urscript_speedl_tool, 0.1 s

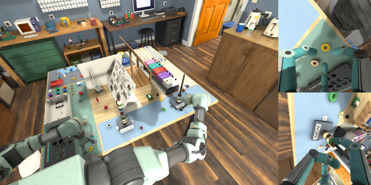R 292 741 649, -12 76 64, -14 -66 74, 51, tips 0 29 102, 31 17 147, -31 18 147. L -369 812 359, 0 100 0, 18 0 -98, 44, tips 0 30 133, 26 -15 133, -26 -15 132. Base. Camera 857, -4 70 71, 100 5 0

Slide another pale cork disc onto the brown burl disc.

speedl(in_tool([0.000, 0.000, 0.000, 0.00, 0.00, 0.00]), a=5) # right
rq_move(164) # right
set_thumb([0.000, 0.000, 0.000]) # right
set_index([0.000, 0.000, 0.000]) # right
set_middle([0.000, 0.000, 0.000]) # right
speedl(in_tool([-0.008, 0.005, 0.094, 0.01, -0.09, 0.00]), a=5) # left
rq_move(175) # left
set_thumb([0.000, 0.000, 0.000]) # left
set_index([0.000, 0.000, 0.000]) # left
set_middle([0.000, 0.000, 0.000]) # left
set_base([0.000, 0.000, 0.00])
